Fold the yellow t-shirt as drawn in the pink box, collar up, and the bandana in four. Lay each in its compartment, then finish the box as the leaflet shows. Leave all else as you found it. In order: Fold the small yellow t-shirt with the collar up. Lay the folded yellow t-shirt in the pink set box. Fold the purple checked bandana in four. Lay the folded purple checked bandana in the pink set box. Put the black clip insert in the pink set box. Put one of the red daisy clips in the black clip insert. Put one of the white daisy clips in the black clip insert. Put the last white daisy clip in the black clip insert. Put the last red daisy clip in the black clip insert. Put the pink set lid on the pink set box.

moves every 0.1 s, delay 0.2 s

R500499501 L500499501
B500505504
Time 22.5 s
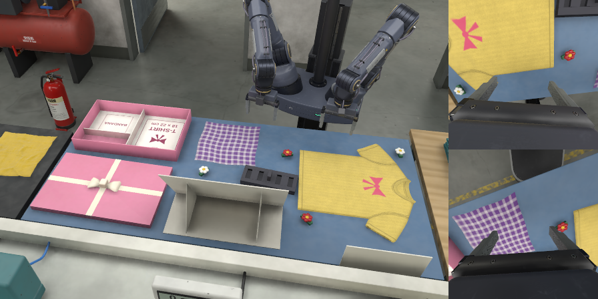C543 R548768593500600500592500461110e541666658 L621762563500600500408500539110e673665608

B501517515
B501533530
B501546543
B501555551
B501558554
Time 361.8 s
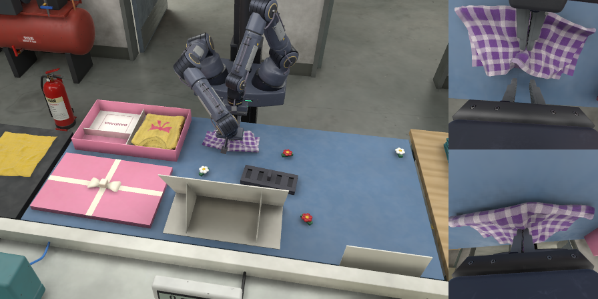C543 R517795587510581558401500517002e471720615 L520794606499600495401500517026e548671645

R501499501501500500500 L500500500
hold
hold
hold
L500499501500500500503
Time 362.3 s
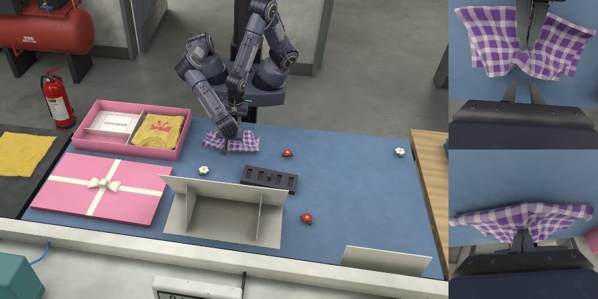C543 R517794587510579561401500517002e472722614 L520795606499600495401500517026e547671644

L499499499
L499500496
L498501493501500499500
L498501491
L497501491501500500500
L498502492501500500500
L498503494502500500500
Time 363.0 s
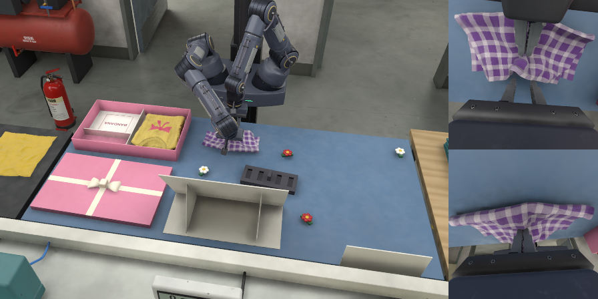C543 R517794587510579560401500517002e472722614 L519795603500600496401501517029e547672642

L498503496
L499505497501500500500
L500507498501500499500
L500507499
L500506500501500500500
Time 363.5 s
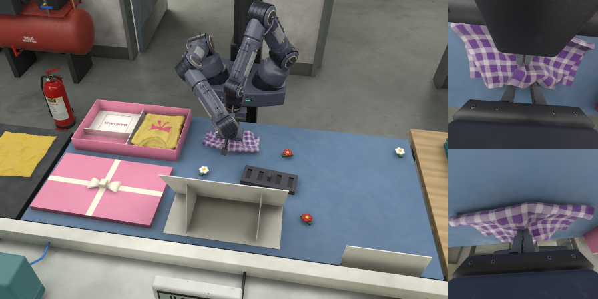C543 R517794587510579560401500517002e472721614 L518797599500600498401500517029e546675639

L500503501
hold
hold
hold
hold
L500500501
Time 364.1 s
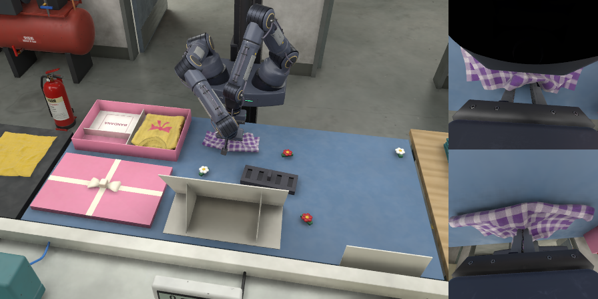C543 R517794587510579560401500517002e472721614 L518799599500600500401500517029e545677636

L500501501
L500502501
L500502501
L500502501
L501502501
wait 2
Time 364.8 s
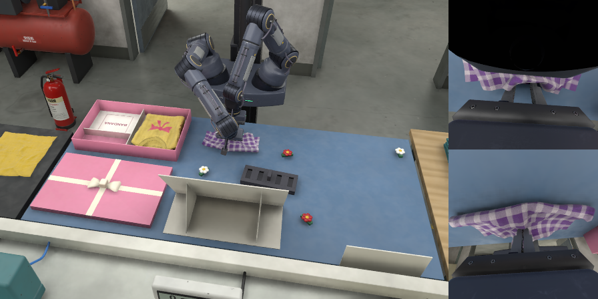C543 R517794587510579560401500517002e472722614 L518800599500600500401500517029e544677636

L500500501
R500499500
R499499498 L500501500
R499499496
R499498495 L500501501
R499498494499500501500
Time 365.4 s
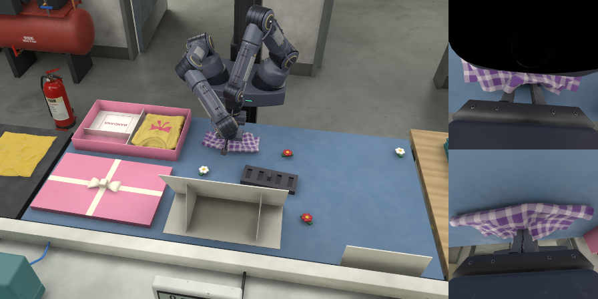C543 R517794586510579560401500517002e472722614 L518801599500600500401500517029e544678636

R499498494 L500502501
R499498494499500500500
R498498495
R499498496
R499499497
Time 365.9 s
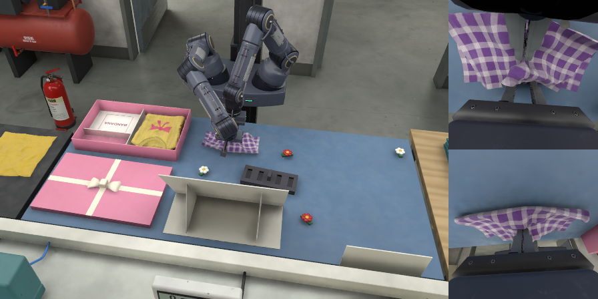C543 R516794583510580559401500517002e474723614 L518801599500600500401500517029e544678636

hold
R500499500499500500500 L501501501
hold
hold
L500502501
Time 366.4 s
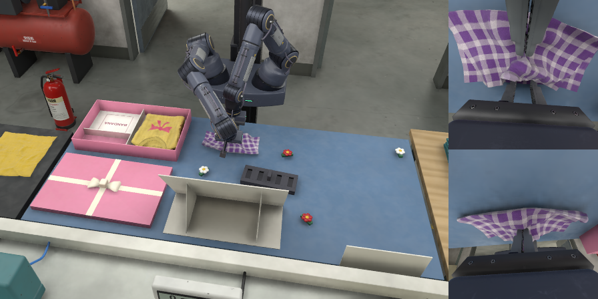C543 R516793582510580559401500517002e475724614 L518801599500600500401500517029e544678636

hold
L501502501500500500495
hold
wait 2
L500502501500500499496
hold
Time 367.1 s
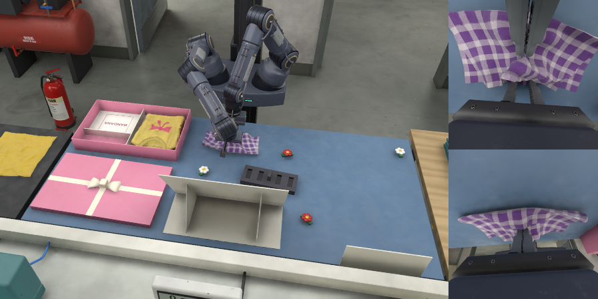C543 R516793582510580559401500517002e475724614 L518801599500600500401500517024e544678636

L501502501500500500496
hold
L501502501501500500495
hold
L501503501500500500494
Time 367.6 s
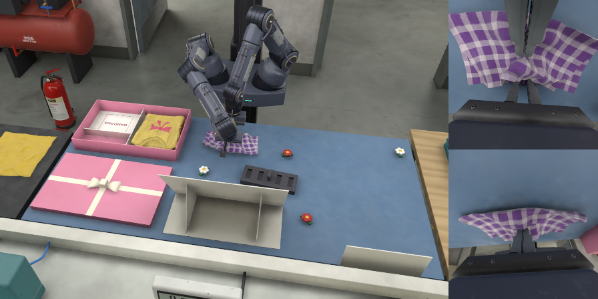C543 R516793582510580559401500517002e475724614 L518801599500600500402500517012e544678636

L501502501500500500494
hold
L501502501500500499495
hold
hold
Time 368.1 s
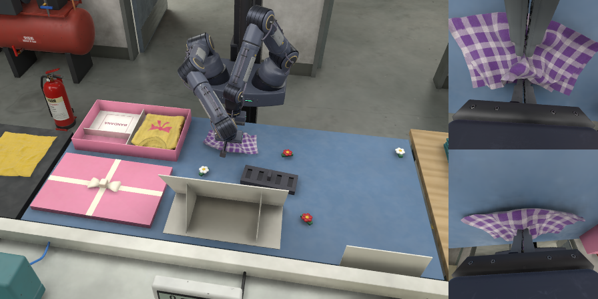C543 R516793582510580559401500517002e475724614 L518801599500600500402500517002e544678635

hold
L501503502
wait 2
R500502501496500501500
R499504501492500502500
R499504501490500502500
R499504500489500502500
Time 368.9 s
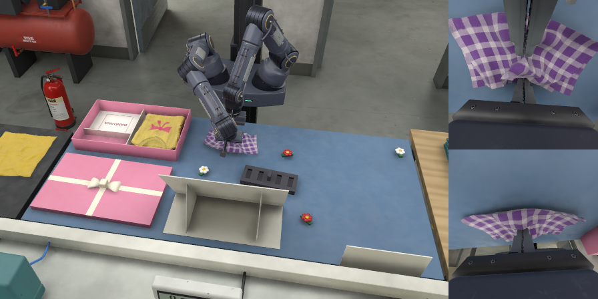C543 R516794582510582556401500517002e474723614 L518801599500600500402500517002e544678636

R500504500489500502500
R500504500490500501522
R500502500494500501500
hold
hold
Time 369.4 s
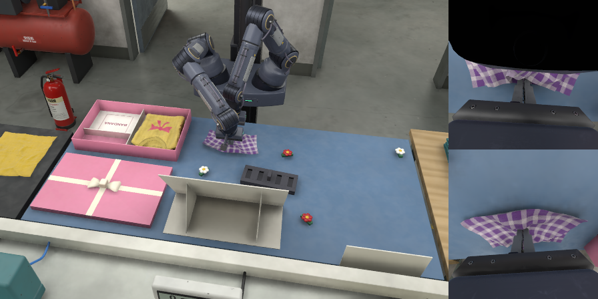C543 R516796582507591541401500517002e470714617 L518801599500600500402500517002e544678636

hold
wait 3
R500496500
R500492498499500500504
R500488496498500500500
R499488494496500500506
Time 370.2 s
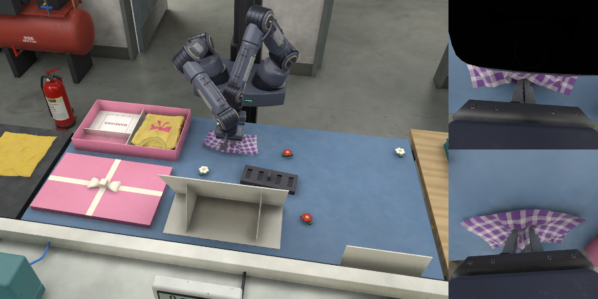C543 R516796581506591540401499517024e469714617 L518801599500600500402500517002e544678636

R498490491494500500500
R498494490492500501503
R498497488489500502500
R497499487487500502500
R497500488488500502500
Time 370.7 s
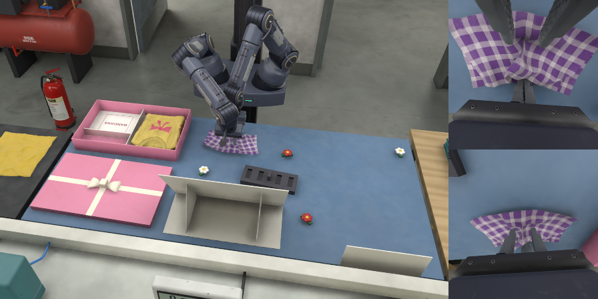C543 R515791577506594533401500517032e469710619 L518801599500600500402500517002e544678636

R497502489489500502500
R499504491492500502500
R500504493494500501500
R500503497
hold
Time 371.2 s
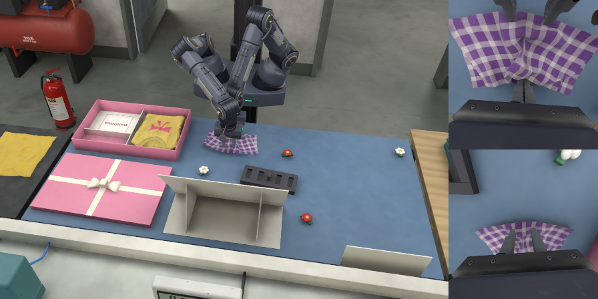C543 R514792571503599514401500517032e468705621 L518801599500600500402500517002e544678636

hold
hold
R501505503498500501500
R502510504496500501500
R502513505
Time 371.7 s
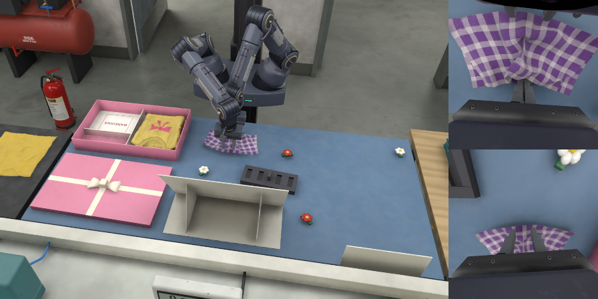C543 R513793570502599512401500517032e468705621 L518801599500600500402500517002e544678636

R501512503498500500500
R501509502
hold
R500500501
hold
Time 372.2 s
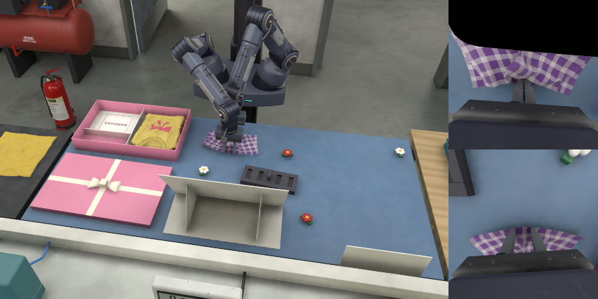C543 R514799571502600508401500517032e468705621 L518801599500600500402500517002e544678636

hold
R500500501
R500502501
R500503501
R500503501
R501503501
R501503501500500501494
R500503501
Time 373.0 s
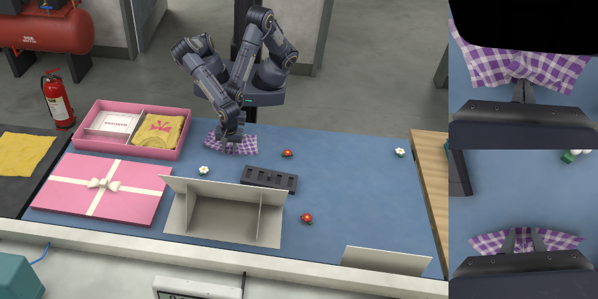C543 R514800572502600508401500517032e468706621 L518801599500600500402500517002e544678636

R500504501500500500500
hold
R500503502
hold
R500502502500500500496
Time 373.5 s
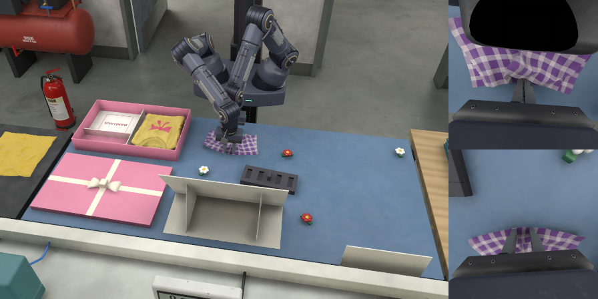C543 R514801571501600507401500517027e469706620 L518801599500600499402500517002e544678636

hold
R500503501501500500494
hold
R500503501500500500494
hold
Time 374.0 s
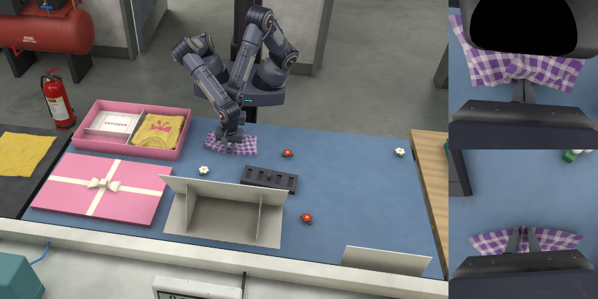C543 R514801572501600507401500517018e469706620 L518801599500600500402500517002e544678636

R500502502500500500494
R500502502501500500494
R500503501
hold
hold
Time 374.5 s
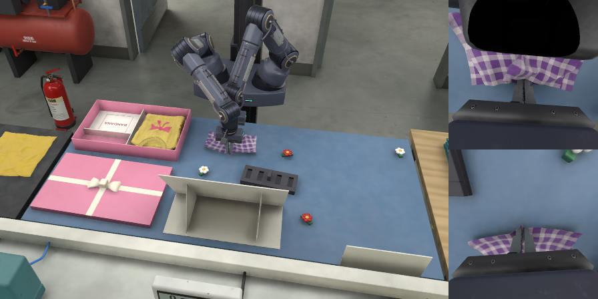C543 R514801572501600508401500517005e469706620 L518801599500600500402500517002e544678636

hold
hold
hold
R500502501
hold
R500503501
hold
hold
hold
hold
hold
hold
hold
hold
hold
hold
R500502501
hold
R500503501
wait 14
R500502501
hold
R500503501
hold
hold
hold
hold
hold
hold
hold
hold
hold
hold
hold
hold
hold
R500501501 L501501501
R500499501 L501499501
R500497501 L501497501
R500494501 L501494502
R500491501499500500495 L500492502
R500491501 L500491501500499501500
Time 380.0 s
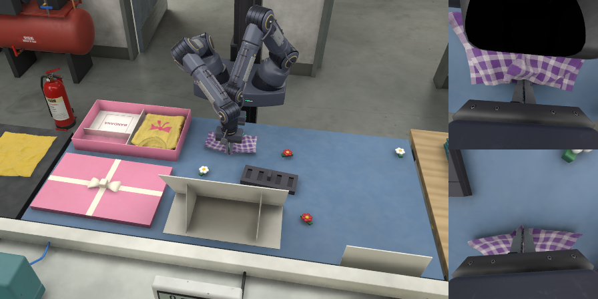C543 R514800572501600508401500517004e469706620 L518801599501600500402501517002e544678636

R500491501 L500491501
R500491501 L501492501
R500491501 L501492501
R500492500 L501492500
R501494500 L500493501
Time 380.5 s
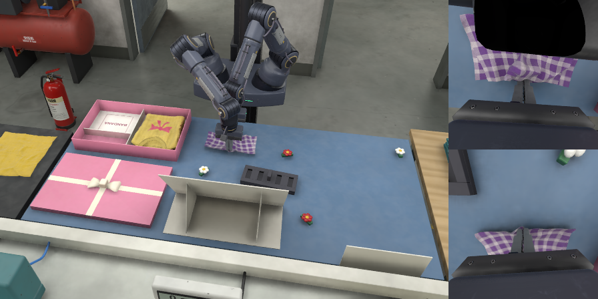C543 R514796572501600507401500517002e468703622 L518797599500600500401500516002e546675638

R501495500 L500495501
R500497501
hold
hold
R500500501500500501500
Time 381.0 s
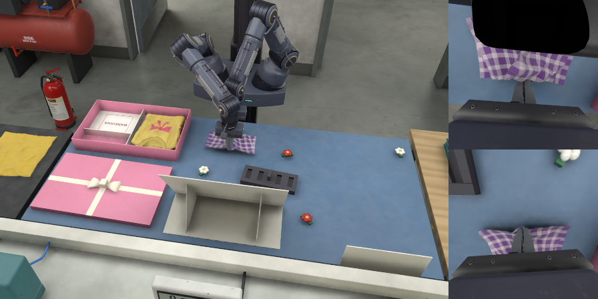C543 R514793572502600507401500517002e468702622 L518794599500600500401500516002e548674639

hold
hold
R500499501
R500496501 L500496501
R500492501 L500492501
R500487500 L501487501
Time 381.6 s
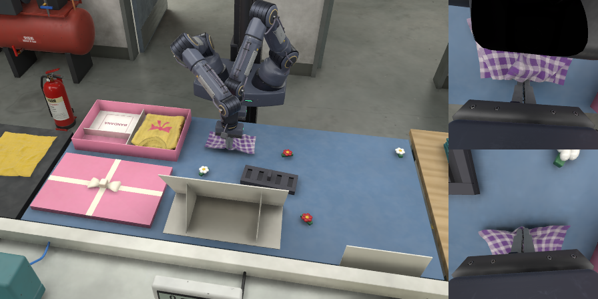C543 R514793572501600508401499517002e468702622 L518794599500600500401500516002e548674639

R501484500 L501484501
R501482500 L500482501
R500481501 L500482501
R500481500 L500482501501500500500
R500480500 L501481501
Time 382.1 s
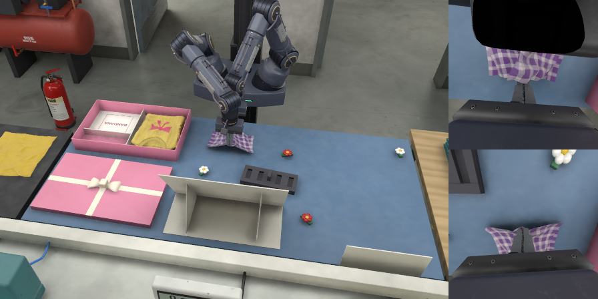C543 R514787572501600508401499517002e468699624 L518787599500600500401500517002e550671642

R500480500 L501481501
R500480501 L500480501
R500481501500499499500 L500481501
R500481501 L500480501
R500481500500500500500 L501481501
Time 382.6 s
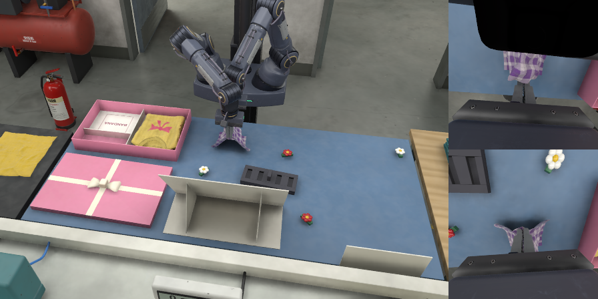C543 R514777572501600508401499517002e468695626 L518778599500600501401500517002e555668645

R500480501 L500481501
R500480501 L501481501
R500481500 L500481501
R500481500 L500481501500501500500
R500481500 L500481501
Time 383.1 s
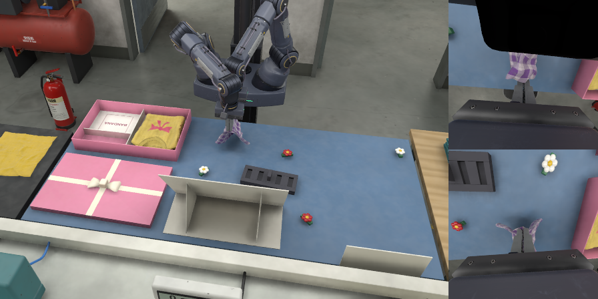C543 R514768571501600508401500517002e468692629 L518768599500600501401500517002e559665649

R500480501 L500480501
R500480501 L501481502
R500480501 L501481502
R500481500 L500481501
R500482500 L500481501
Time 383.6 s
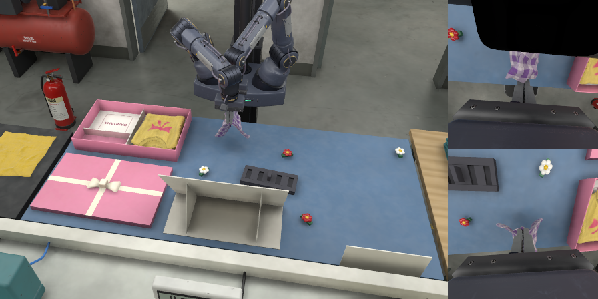C543 R514758571501600508401500517002e469689631 L518759599500600501402500517002e563663652

R500482501 L500482501
R500486501 L500486501
R500489501 L500490502
R500495500
L500497501
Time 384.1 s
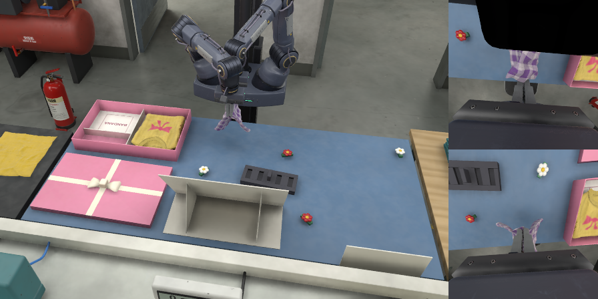C543 R514749571501600508401500517002e470687632 L518750599500600501402500517002e566662654

L501499501
hold
R500499501
hold
hold
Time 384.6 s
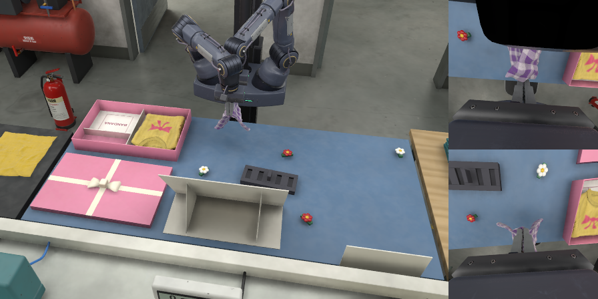C543 R514748571501600508401500517002e470687632 L519749599500600501402500517002e566662654

hold
hold
hold
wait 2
B500497500
B499492500
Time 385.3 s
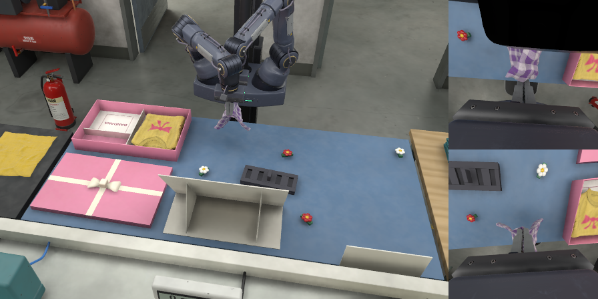C543 R514748571501600508401500517002e470687632 L519749599500600501402500517002e566662654

B499484500
B498476500
B498468500
B498461500
B498456500
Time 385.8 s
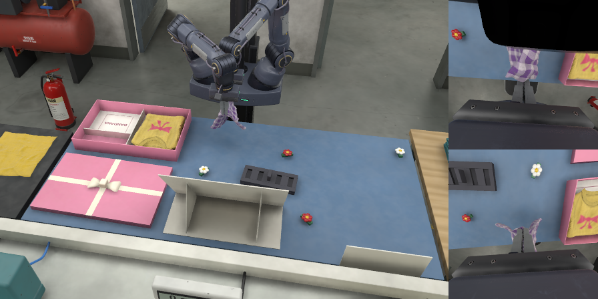C543 R507748573501600508401500517002e465687634 L512749601500600501402499517002e561662656

B497450500
B496445500
B496438500
B495434500
B495430501
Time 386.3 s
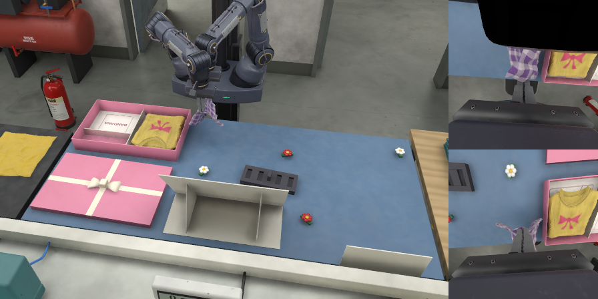C543 R483748579501600508401500517002e442687639 L488749606500600501402499517002e538662661

B495428501
B496427500
B495423500
B495422500
B495423500
